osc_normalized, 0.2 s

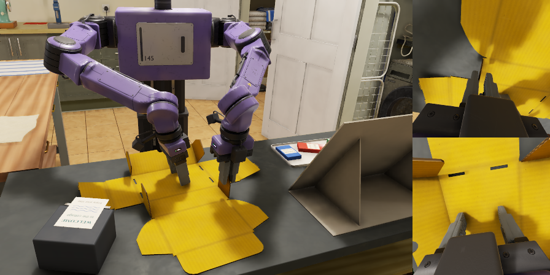R 529 -3 17, -6 21 -98, 97 26 0, 62. L 631 109 59, -13 -3 -99, 23 -97 0, 14. Base. Camera 1360 -107 521, -89 19 -42, 20 98 3

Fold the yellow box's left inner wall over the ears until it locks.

[0.000, 0.000, 0.000, 0.000, 0.000, 0.000, -0.32, 0.004, 0.000, 0.002, 0.010, 0.007, -0.001, 0.81, 0.000, 0.000, 0.000]
